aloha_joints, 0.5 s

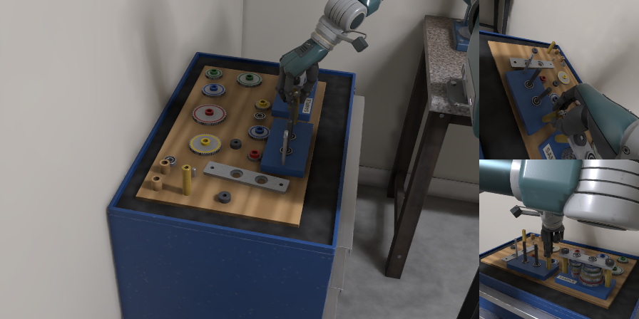R joints 66 81 -87 130 58 -41 25, 420 -202 99, 1 1 -100, 83 56 1, 11, tips 16 34 124, 24 59 125, 6 60 126, -10 42 58, -22 41 52. Torso joints 862. Base. Camera 334 950 831, 14 -77 -62, -98 -21 3
[1.156, 1.415, -1.523, 2.266, 1.017, -0.716, 0.430, 0.11, 0.016, 0.034, 0.124, 0.024, 0.059, 0.125, 0.006, 0.060, 0.126, -0.010, 0.042, 0.058, -0.022, 0.041, 0.052, 0.862, 0.000, 0.000, 0.000]

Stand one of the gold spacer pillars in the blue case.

[1.150, 1.412, -1.525, 2.261, 1.008, -0.711, 0.434, 0.11, 0.016, 0.032, 0.125, 0.024, 0.060, 0.125, 0.006, 0.061, 0.126, -0.010, 0.042, 0.058, -0.021, 0.041, 0.053, 0.862, 0.000, 0.000, 0.000]
